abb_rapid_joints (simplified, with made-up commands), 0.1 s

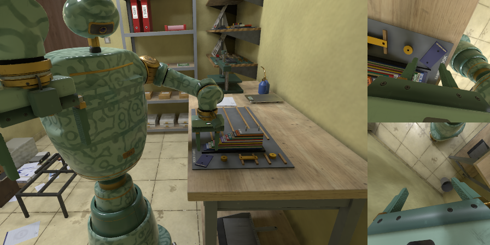R joints 135 67 -101 113 164 -136 99, 386 -334 283, 0 0 -100, 0 100 0, 110. L joints 67 34 -62 114 126 -141 -109, 423 145 65, -1 1 -100, -82 -58 0, 54. Torso joints 333. Base. Camera 753 -461 463, -53 75 -40, 82 56 -5
T_ROB_R: MoveAbsJ [135.1,67.4,-100.6,113.3,164.4,-135.8,98.9], v10, fine, tool0;
T_ROB_R: g_MoveTo 110.0;
T_ROB_L: MoveAbsJ [67.4,34.2,-61.7,114.4,126.0,-140.7,-109.2], v10, fine, tool0;
T_ROB_L: g_MoveTo 54.1;
Set_torso [332.6];
Set_base [0.0,0.0,0.0];

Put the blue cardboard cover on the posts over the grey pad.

T_ROB_R: MoveAbsJ [135.1,67.4,-100.6,113.3,164.3,-135.7,98.9], v10, fine, tool0;
T_ROB_L: MoveAbsJ [64.9,33.1,-61.2,114.9,123.8,-140.7,-129.3], v100, fine, tool0;
